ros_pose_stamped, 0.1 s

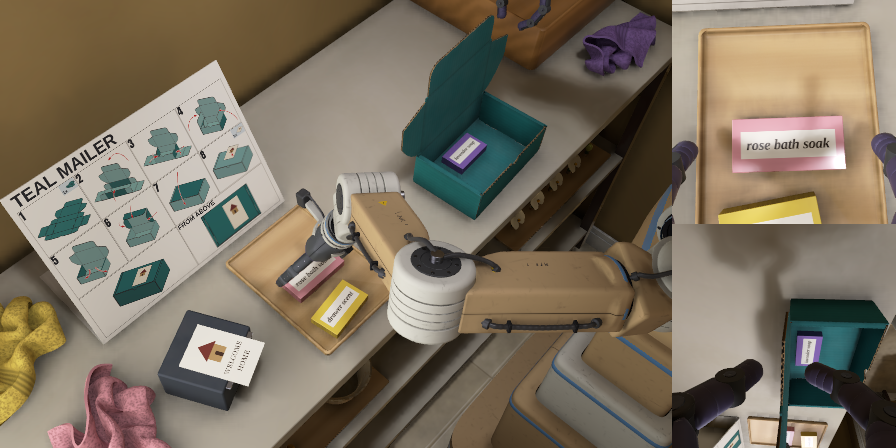R 540 -172 226, 3 34 -94, -100 -2 -4, 29, tips 0 -23 146, 0 22 146. L 511 404 77, 42 -1 -91, -1 -100 0, 124, tips 0 71 146, 0 -70 147. Base. Camera 7 889 1150, 39 -43 -81, -73 -69 1
right_pose: {position: {x: 0.5403, y: -0.1720, z: 0.2260}, orientation: {x: -0.704, y: 0.688, z: 0.111, w: 0.134}}
right_gripper: {position: 0.0290}
right_thumb: {thumb_x: 0.0000, thumb_y: -0.0231, thumb_z: 0.1460}
right_index: {index_x: 0.0000, index_y: 0.0225, index_z: 0.1463}
left_pose: {position: {x: 0.5108, y: 0.4040, z: 0.0768}, orientation: {x: 0.977, y: -0.003, z: 0.214, w: 0.002}}
left_gripper: {position: 0.1237}
left_thumb: {thumb_x: 0.0000, thumb_y: 0.0705, thumb_z: 0.1462}
left_index: {index_x: 0.0000, index_y: -0.0698, index_z: 0.1466}
base: {forward: 0.0000, left: 0.0000, turn_left: 0.000}

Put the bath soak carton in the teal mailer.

right_pose: {position: {x: 0.5406, y: -0.1721, z: 0.2258}, orientation: {x: -0.704, y: 0.688, z: 0.111, w: 0.133}}
right_gripper: {position: 0.0295}
right_thumb: {thumb_x: 0.0000, thumb_y: -0.0232, thumb_z: 0.1462}
right_index: {index_x: 0.0000, index_y: 0.0228, index_z: 0.1464}
left_pose: {position: {x: 0.5107, y: 0.4049, z: 0.0436}, orientation: {x: 0.977, y: -0.003, z: 0.214, w: 0.002}}
left_gripper: {position: 0.1236}
left_thumb: {thumb_x: 0.0000, thumb_y: 0.0704, thumb_z: 0.1458}
left_index: {index_x: 0.0000, index_y: -0.0699, index_z: 0.1463}
base: {forward: -0.0001, left: 0.0000, turn_left: 0.000}
